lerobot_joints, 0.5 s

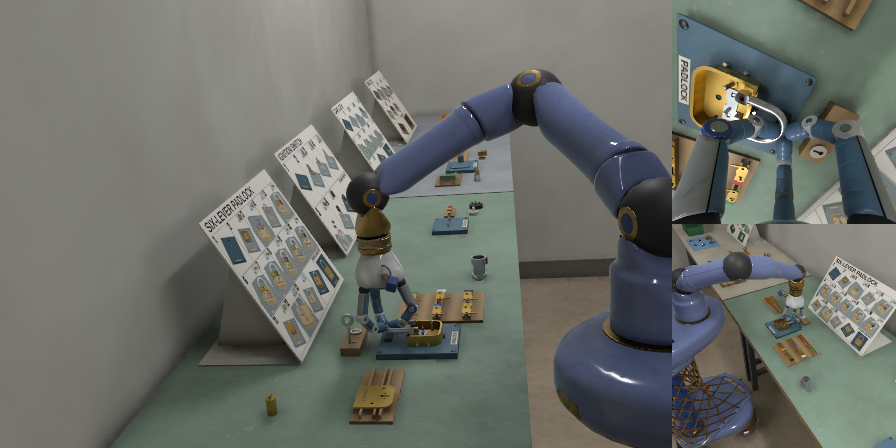R joints -91 -62 -115 100 -63 65 28, 387 -339 29, -3 2 -100, 87 -49 -4, 5, tips 0 -12 132, 8 5 131, -8 5 132. Torso joints 560. Base. Camera 707 1006 617, -18 -95 -27, -97 21 -10
{"j1.pos": -91.3, "j2.pos": -62.3, "j3.pos": -115.2, "j4.pos": 100.1, "j5.pos": -62.7, "j6.pos": 64.9, "j7.pos": 27.8, "grip.pos": 4, "thumb_x.pos": 0.0, "thumb_y.pos": -12.5, "thumb_z.pos": 131.7, "index_x.pos": 8.5, "index_y.pos": 5.1, "index_z.pos": 131.4, "middle_x.pos": -7.9, "middle_y.pos": 5.0, "middle_z.pos": 132.0, "t1.pos": 559.6, "forward.pos": 0.0, "left.pos": 0.0, "turn_left.pos": 0.0}

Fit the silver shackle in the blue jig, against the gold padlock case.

{"j1.pos": -91.3, "j2.pos": -62.5, "j3.pos": -115.6, "j4.pos": 100.3, "j5.pos": -63.1, "j6.pos": 64.5, "j7.pos": 27.9, "grip.pos": 0, "thumb_x.pos": 0.0, "thumb_y.pos": -5.5, "thumb_z.pos": 127.1, "index_x.pos": 7.2, "index_y.pos": -0.6, "index_z.pos": 128.4, "middle_x.pos": -5.8, "middle_y.pos": -1.7, "middle_z.pos": 128.1, "t1.pos": 559.6, "forward.pos": 0.1, "left.pos": 0.1, "turn_left.pos": 0.0}
